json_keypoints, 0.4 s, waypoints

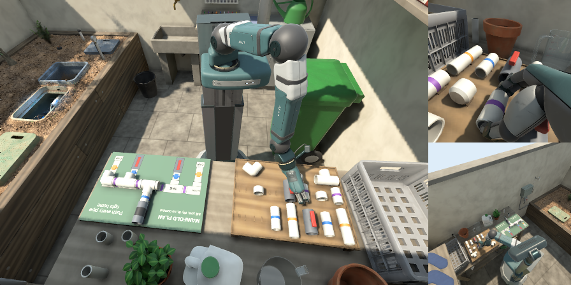R 554 305 960, 7 55 -84, 99 -14 0, 51, tips 16 16 124, 23 82 125, 7 81 125. Base. Camera 877 -55 1732, -61 0 -79, 2 100 -2
{"arm": {"points": [545.7, 239.6, 1059.9, 519.5, 310.0, 959.8, 589.5, 300.0, 959.5], "thumb": [15.6, 15.8, 123.9], "index": [23.4, 82.2, 125.4], "middle": [6.6, 81.0, 125.0]}, "base": [0.0, 0.0, 0.000]}

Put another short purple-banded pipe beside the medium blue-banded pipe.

{"arm": {"points": [545.8, 239.9, 1070.9, 527.6, 309.1, 970.8, 581.6, 301.4, 970.5], "thumb": [15.5, 24.1, 123.0], "index": [22.9, 76.0, 124.5], "middle": [5.8, 74.7, 124.0]}}
